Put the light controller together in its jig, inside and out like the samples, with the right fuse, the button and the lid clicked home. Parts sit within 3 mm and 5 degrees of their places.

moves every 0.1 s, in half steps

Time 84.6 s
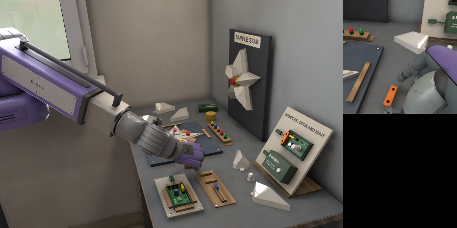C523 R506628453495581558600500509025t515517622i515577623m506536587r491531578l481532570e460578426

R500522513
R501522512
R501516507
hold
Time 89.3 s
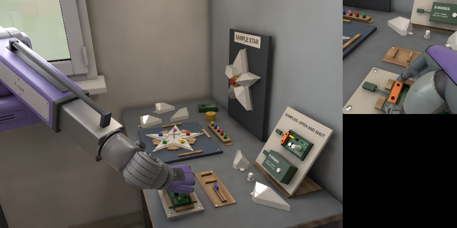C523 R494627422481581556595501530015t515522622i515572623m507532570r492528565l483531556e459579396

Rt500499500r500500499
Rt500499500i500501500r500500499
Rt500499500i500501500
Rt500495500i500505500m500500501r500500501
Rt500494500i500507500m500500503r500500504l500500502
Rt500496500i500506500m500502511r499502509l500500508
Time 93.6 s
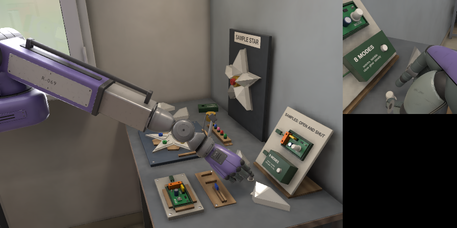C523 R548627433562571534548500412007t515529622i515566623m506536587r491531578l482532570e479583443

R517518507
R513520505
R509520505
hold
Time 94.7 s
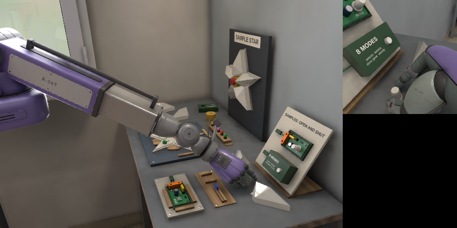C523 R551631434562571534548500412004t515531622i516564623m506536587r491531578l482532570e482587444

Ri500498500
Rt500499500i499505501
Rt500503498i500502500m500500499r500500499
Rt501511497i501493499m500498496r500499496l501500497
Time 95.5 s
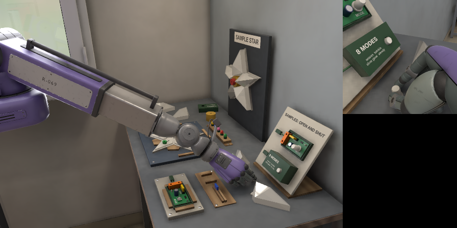C523 R551631434562571534548500412000t516538622i516563622m506534582r491530574l483531565e482587444

Rm501499496r500499496l501499496
Rm500499496r500499496l501499496
Rm500499496r500499496
Rm500499496r500499496l500500498
R498494499m500499496r500499496l500501498
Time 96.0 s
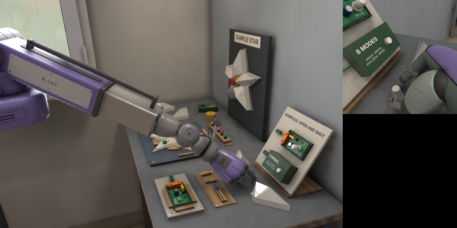C523 R551631434562571534548500412000t515538622i516563622m507533576r492528569l484530559e482587444

R496472498501498498500m500499496r500500496
R491450495
R478450490502492496500m500500497r500500497l500500499
R468462483502486496500
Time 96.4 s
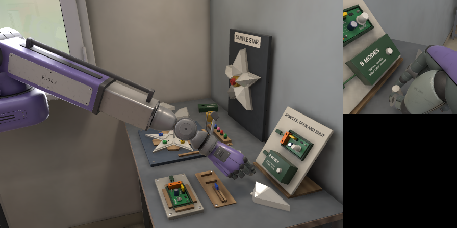C523 R549624434561570536550501414000t515538622i516563622m507532572r492528566l483531557e479581442

R462472477502484496500
R459472478502482496500t501509497m500501498r500501498
R454476475502480496500
R449484473502478496500
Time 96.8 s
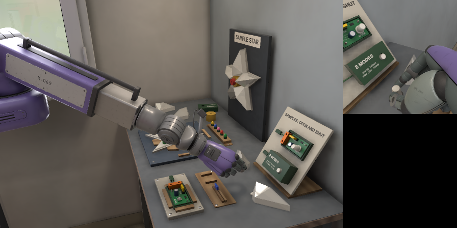C523 R542619430559568544559501419000t515539622i516563622m507533570r492529565l483531556e470577433

R445488471502474496500
R438490467502470496500
R423490458502464496500
R407492450501458498500
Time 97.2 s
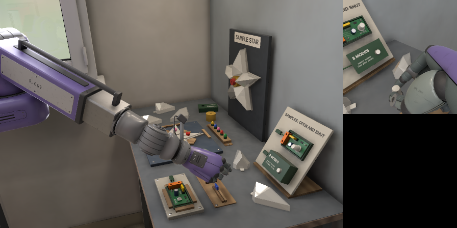C523 R527616422549566557576500435000t515539622i516563622m507533570r492529564l483531556e459576420

R400492446499454502500
R401496444496454503500
R400504446494454503500
R408514451493456505500
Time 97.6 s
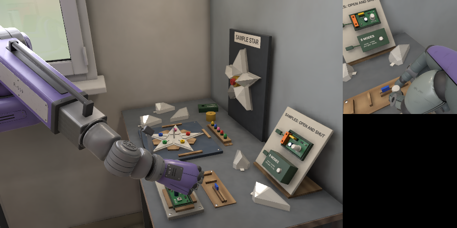C523 R506616412529568568592499461000t515539622i516563622m507533570r492529564l483531556e446575400

R434528467493468505500
R465536481495482504500
R485526494496492503500
hold
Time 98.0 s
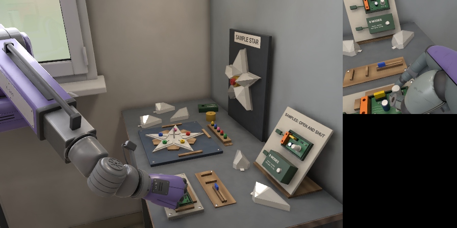C523 R496621407518570569597500475000t515539622i516563622m507533570r492529564l483531556e443578392

R500500500499498502500
hold
R500500500
R499504502
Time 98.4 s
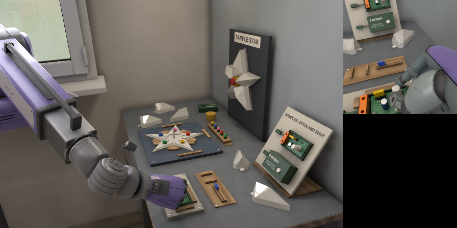C523 R496621407516571569597500476000t515539622i516563622m507533570r492529564l483531556e443578392

R499512502499500502500
R500516500
R500514500
R500508500
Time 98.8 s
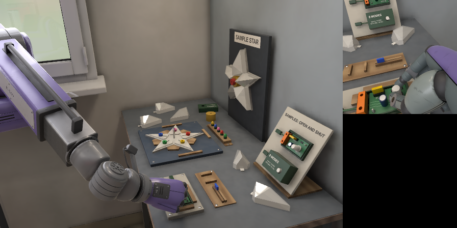C523 R496624407516571569597501477000t515539622i516563622m507533570r492529564l483531556e444580392

hold
hold
Rt501506498i501494499
Rt500502500i500498500
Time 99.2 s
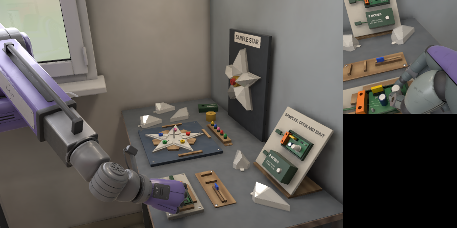C523 R496624407516571568597501476000t515539622i516563622m507533570r492529564l483531556e444580392

Rt500499500i500501500r500500501
Rr500500501
Rt500499500i500501500r500500499
Rt500499500r500500499
Rt500498500i500502500
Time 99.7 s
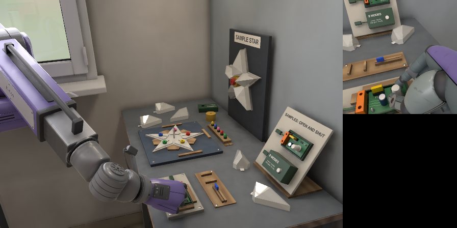C523 R496625407516571568597501476000t516536622i516565623m507533570r492529565l483531556e444580392

Ri500502500
Rt500497500i500502500m500500503r500500502l500500502
Rt500494500i500503500m500500506r499501507l500500508
Rt499494500i499502500m500502511r499501506l500500507
Rm500502507l499501509
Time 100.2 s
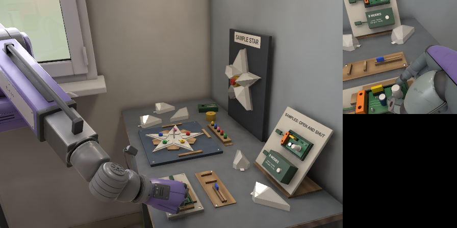C523 R496625407516571568597501476005t515531622i516568623m507533577r492530571l483530562e444580392

Rt500497500m500501503r500501503l500501507
Ri500499500m499501503r500501503
Ri500498500r500501503l500502504
Rm500501503r500501503l500501502
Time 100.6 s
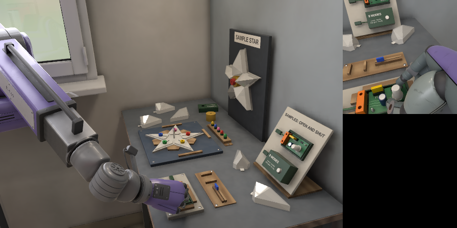C523 R496625407516571568597501476008t515528622i515568623m506535582r492531576l482531568e444580392

Rm500501503l500501502
Rm500501503
R499486502m500501503
R499466502497496501500
R500460500488486501500t500498500i500502500
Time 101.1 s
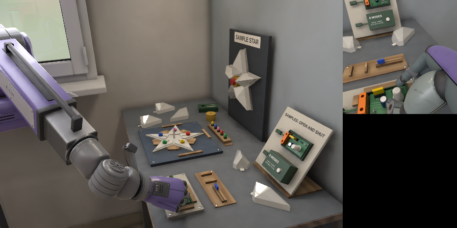C523 R496622407515572568597501477008t515528622i515567623m506536586r492532578l482532570e444578392

R498470499477474501500m500500501
R497482501470464502500
R497488501466458500500
R496494500463456496500
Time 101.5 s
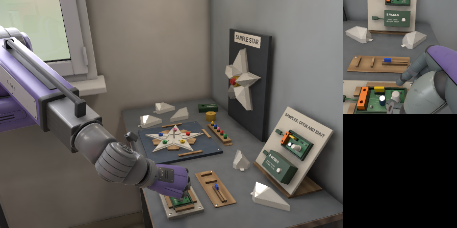C523 R495618406500584554600499500011t515526622i515569623m506536587r492532578l482532570e449569391

R494496499464458492500
R493496501465460490500
R494496503464460487500
R494498503463462485500
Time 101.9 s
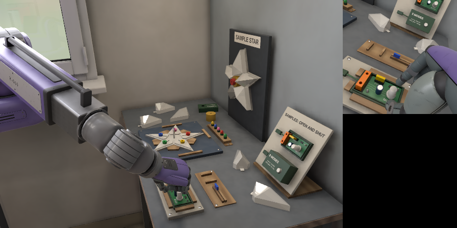C523 R493618405494595530595497530011t515526622i515569623m506536587r492532578l482532570e452564394

R492500502462464482500
R492506502467472482500
R494512503473480483500
R496512503483488489500
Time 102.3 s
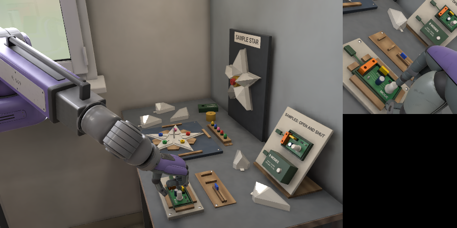C523 R492619405502600506586495550011t515526622i515569623m506536587r492532578l482532570e450563399

R497506501493496496500
hold
hold
hold
R500504500
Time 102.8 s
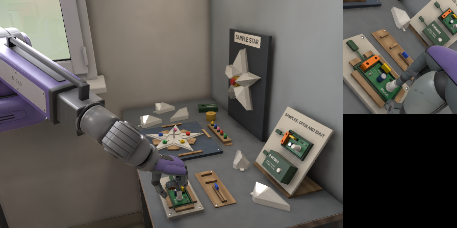C523 R492620405504600503585495552011t515526622i515569623m506536587r492532578l482532570e449563400

R502508501
R501508503
R499506502
hold
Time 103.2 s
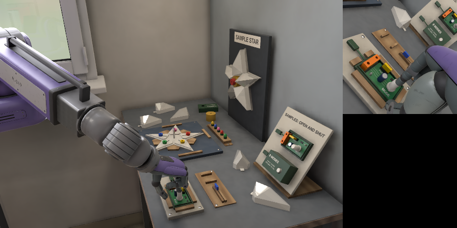C523 R492621405504600503585495552011t515526622i515569623m506536587r492532578l482532570e449565400

R500506500
hold
hold
hold
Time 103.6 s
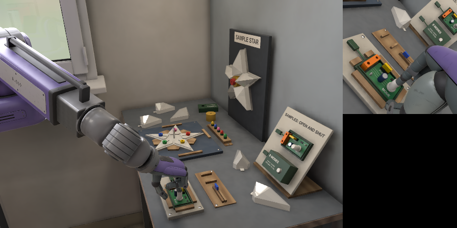C523 R492621405505600503585495552012t515526622i515569623m506536587r492532578l482532570e449565400

R498512499
R497518501
R497526501
R500532500i501498499
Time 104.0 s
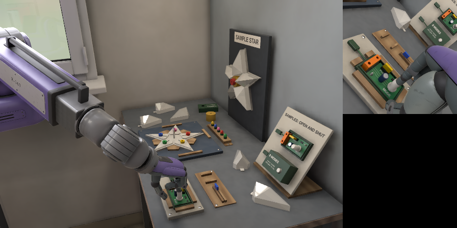C523 R492621405505600504586493551012t515526622i515570623m506536587r492532578l482532570e449565400

R500532500
hold
hold
Ri501497500
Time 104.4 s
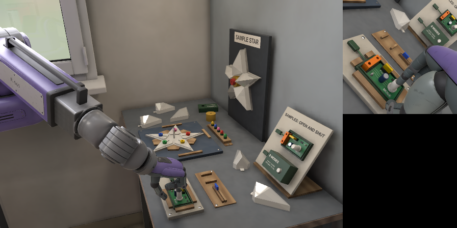C523 R492622405507600505585491551012t515526622i515570622m506536587r492532578l482532570e448566400

hold
Ri501497501
hold
hold
R500536500i501497500
